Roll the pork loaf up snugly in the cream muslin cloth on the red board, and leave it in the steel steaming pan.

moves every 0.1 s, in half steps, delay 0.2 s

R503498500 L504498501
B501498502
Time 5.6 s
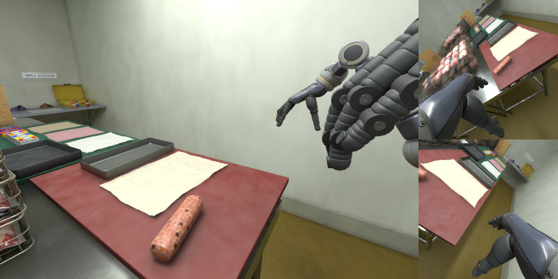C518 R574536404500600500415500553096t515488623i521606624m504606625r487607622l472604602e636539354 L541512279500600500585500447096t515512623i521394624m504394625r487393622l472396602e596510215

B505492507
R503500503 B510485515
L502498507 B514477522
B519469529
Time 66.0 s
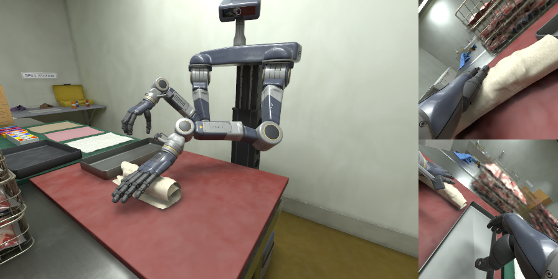C518 R425553446490598485444482419076t515501624i521592625m504592625r487592621l472594607e492563491 L453583371488596475557527578030t556397575i527357597m504347602r482356598l460377585e554550417

L483520470t500500499
L482522472
L488508480
L495480493
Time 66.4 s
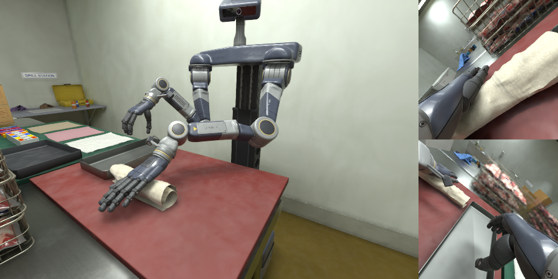C518 R425553446490598485444482419076t515501624i521592625m504592625r487592621l472594607e492563491 L449584364488596476557527578030t556397575i527357597m504347602r482356598l460377585e548546415

L502458501
L505456504t500499500
L505472504
L503486503
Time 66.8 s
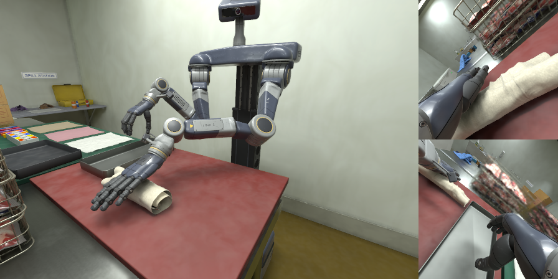C518 R425553446490598485444482419076t515501624i521592625m504592625r487592621l472594607e492563491 L448579362489596475557527578030t556397574i527357597m504347602r482356598l460377585e546543414

hold
hold
hold
hold
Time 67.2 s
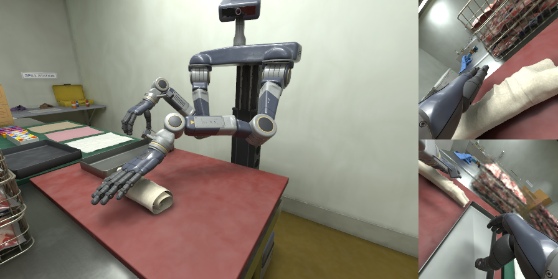C518 R425553446490598485444482419076t515501624i521592625m504592625r487592621l472594607e492563491 L448577363489596475557527578029t556396574i527357597m504347602r482356598l460377585e546543414

hold
hold
hold
hold
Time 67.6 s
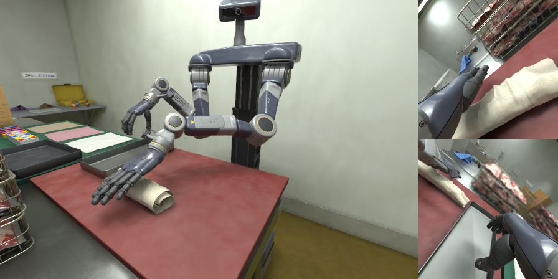C518 R425553446490598485444482419076t515501624i521592625m504592625r487592621l472594607e492563491 L448577363489596475557527578029t556396574i527357597m504347602r482356598l460377585e546543414

hold
hold
hold
hold
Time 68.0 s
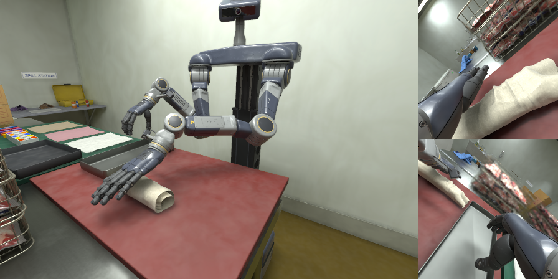C518 R425553446490598485444482419076t515501624i521592625m504592625r487592621l472594607e492563491 L448577363489596475557527578029t556396574i527357597m504347602r482356598l460377585e546543414

hold
hold
hold
hold
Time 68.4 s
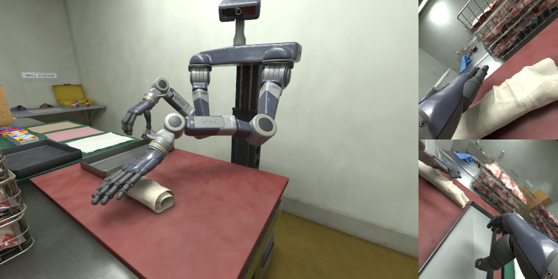C518 R425553446490598485444482419076t515501624i521592625m504592625r487592621l472594607e492563491 L448577363489596475557527578029t556396574i527357597m504347602r482356598l460377585e546543414

hold
R509500476500502500500 L517492498
R518502450 L536484494503500500500
R526502428 L556476489
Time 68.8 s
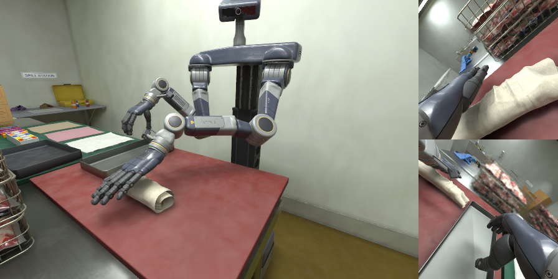C518 R425553446490598485444482419076t515501624i521592625m504592625r487592621l472594607e492563491 L448577363489596475557527578029t556396574i527357597m504347602r482356598l460377585e546543414

R530504413 L571470486504500501500
R534504406500502500500 L584464484506500499500e560512490
R534504403 L591460482507498498500e561508489
R531504403 L592460483e560508493
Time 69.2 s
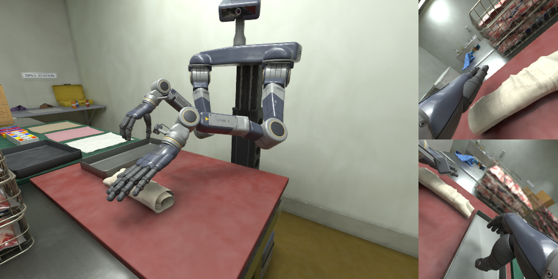C518 R430554429490598486443483419076t515501624i521592625m504592625r487592621l472594607e495561489 L461571360488597477557525578029t556396574i527357597m504347602r482356598l460377585e555546413

R531506403500500500500 L592460483507500498500
R533506405500502500500 L592458483507500498500
R533504405500502500500e512464461 L592458483507500498500
R531504406 L592460483
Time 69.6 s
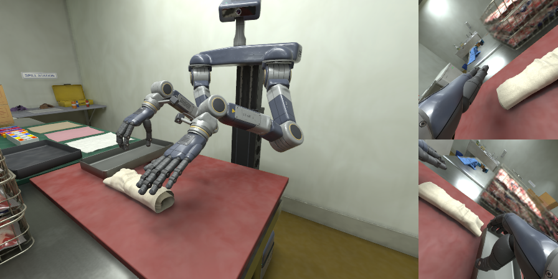C518 R437556407490599487442484420076t515501624i521592625m504592625r487592621l472594607e498556481 L481563356489598482556521580029t556396574i527357597m504347602r482356598l460377585e569548411

R531504406500500500500 L589462483504500498500
R529506409500502500500 L580466486507500498500
R525504414 L567468488e535488493
R519504433498502499500 L548476493e526488493
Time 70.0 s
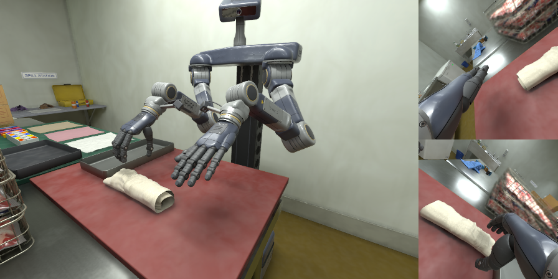C518 R444557385490599488442485420076t515501624i521592625m504592625r487592621l472594607e499548473 L501555352490598485556518581029t556396574i527357597m504347602r482356598l460377585e580549412

R514502455 L532484496501500498500
R504500480 L516490500
R500500497
hold
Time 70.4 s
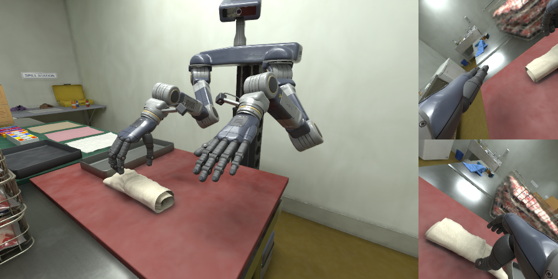C518 R449558372491599488441485421075t515501624i521592625m504592625r487592621l472594607e498540466 L511550350491599487557516581029t556396574i527357597m504347602r482356598l460377585e586547412

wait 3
R499498504
L499498504
hold
R499498504
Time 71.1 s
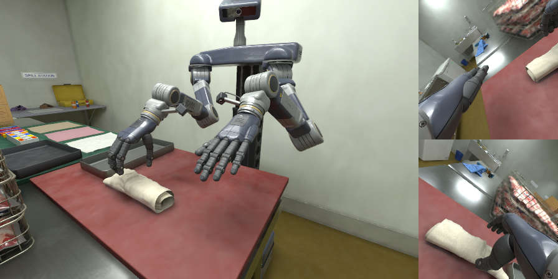C518 R448558372491599488441485421076t515501624i521592625m504592625r487592621l472594607e498540466 L511550350491599487557516581029t556396574i527357597m504347602r482356598l460377585e586547411

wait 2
R500520503
R500542503
R499554504
R500554503
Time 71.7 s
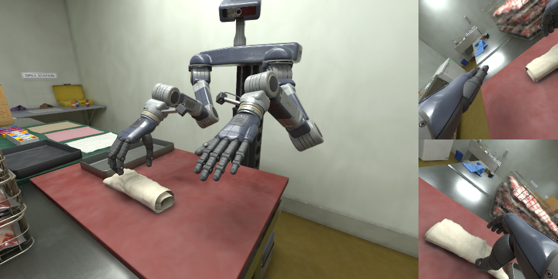C518 R448559372491599488441485421076t515501624i521592625m504592625r487592621l472594607e498541466 L511550350491599487557516581029t556396574i527357597m504347602r482356598l460377585e586547412

R500550503500498500500
R502540504
R502522504
R500506503
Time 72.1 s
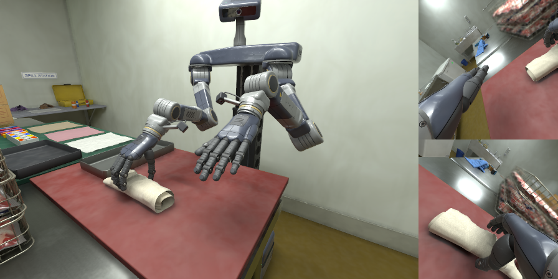C518 R448571372491599488441485420076t515501624i521592625m504592625r487592621l472594607e497545469 L511550350491599487557516581029t556396574i527357597m504347602r482356598l460377585e586547411

hold
Rt500504500i500495500m500496500r500495500l500496501
Rt500505500m500495500l500496502
Rt500505500i500495500m500495500r500495500l500496501
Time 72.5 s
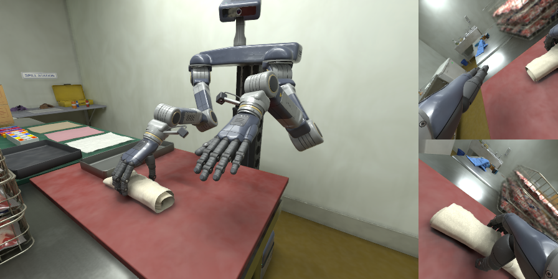C518 R449574372491599488442485420075t515502624i521592625m504592625r487592621l473594607e497546470 L511550350491599487557516581029t556396574i527357597m504347602r482356598l460377585e586547412

Rt500505500i500495500m500495500r500495500l500493501
Rt500505500i500495500m500495500r500495500
Rt500504500i500495500m500495500r500495500l500495500
Rt500504500i500495500m500495500r500495500l500496500
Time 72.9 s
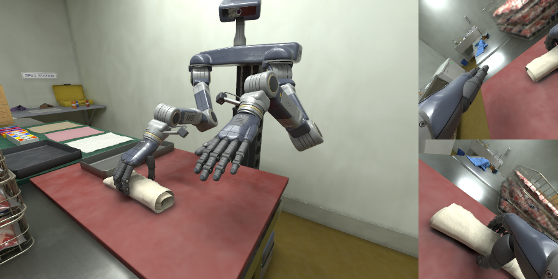C518 R449574372491599488442485420062t515508624i521585625m504585625r487585621l473585609e497546470 L511550350491599487557516581029t556396574i527357597m504347602r482356598l460377585e586547412

Rt500504500i500495500m500495500r500495500l500496500
Rt500504500i500495500m500495500r500495500l500496500
Rt500504500i500495500m500495500r500495500l500496500
Rt500504500i500495500m500495500r500495500l500496500
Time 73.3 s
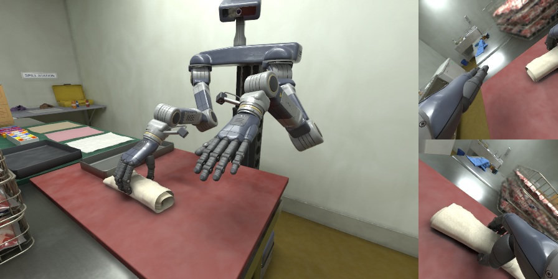C518 R449574372491599488442485420051t515513624i521578625m504579625r487579621l473580609e497546470 L511550350491599487557516581029t556396574i527357597m504347602r482356598l460377585e586547412

Rt500505500i500495500m500495500r500495500l500496500
Rt500501500i500495500m500494500r500495500l500496500
Ri500494500r500495500l500496500
Rt499502500i500494500m500494500r501494500l500495500
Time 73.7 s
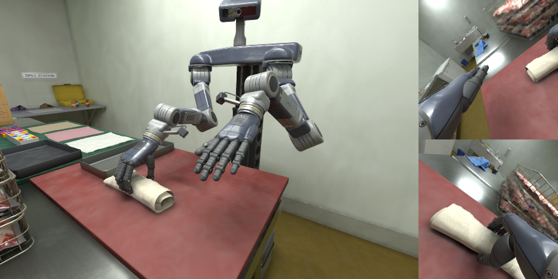C518 R448574372491599488442485420049t515512625i521576626m504576626r487575622l472575609e497546470 L511550350491599487557516581029t556396574i527357597m504347602r482356598l460377585e586547412

Rt499502500i500494500m500493500r501494500l500495500
Ri500493499m500493499r500494500l500495500
Rt500502500i500492500m500492499r500494499l500495500
Rt500502500m500492499r500493499l500495500
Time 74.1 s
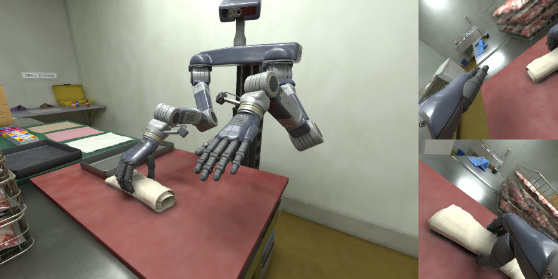C518 R448574372491599488442485420049t515507625i521571626m504571627r488570622l472569609e497546470 L511550350491599487557516581029t556396574i527357597m504347602r482356598l460377585e586547412

Rt499502500i500492499m500493499r500493499l500494500
Rt499503500i500490499m500498499l500494500
Rt499504500r500494500l500494500
Rt499507500i500496498m500497499r501493500l501498500
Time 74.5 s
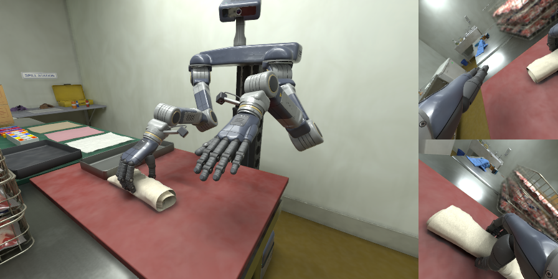C518 R448574372491599488442485420049t516502624i521566626m504565626r487564622l472562610e497546470 L511550350491599487557516581029t556396574i527357597m504347602r482356598l460377585e586547412

Rt499514500i500493497m501495499
Rt499520500i499490497m501494499r501495498
Rt499522499i499489497m500495498r501494498
Rm500495498
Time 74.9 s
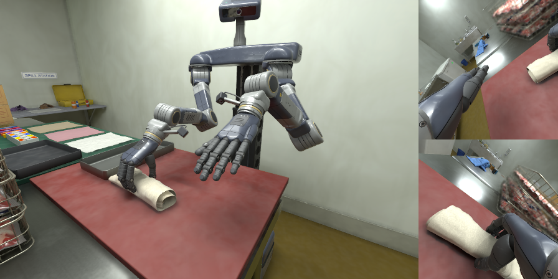C518 R448574372491599488442485420048t517501624i521565626m504564626r487562623l472560610e497546470 L511550350491599487557516581029t556396574i527357597m504347602r482356598l460377585e586547412

Rr500495498
hold
hold
hold
R500478503500490500500
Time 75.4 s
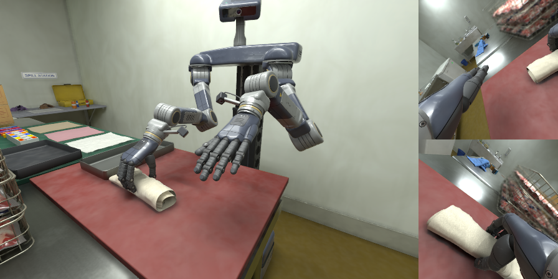C518 R449574372491599488442485420048t517501624i521565626m504564626r487563623l472560610e497546470 L511550350491599487557516581029t556396574i527357597m504347602r482356598l460377585e586547411

R499454504500478500500e499486489
R496430502498472499500
R498424506498468499500t498522499m500494498
R496430515498466499500
